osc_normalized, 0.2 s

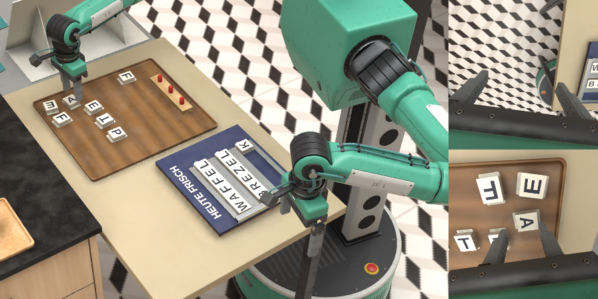R 716 -298 54, -1 1 -100, 32 -95 -2, 49. L 453 530 252, -1 0 -100, 0 -100 0, 110. Base. Camera 1032 1350 1421, -32 -65 -69, -91 40 4

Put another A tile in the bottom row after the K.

[0.026, -0.030, -0.009, -0.011, 0.005, -0.025, 0.11, 0.000, 0.000, 0.000, 0.000, 0.000, 0.000, -1.00, 0.000, 0.000, 0.000]
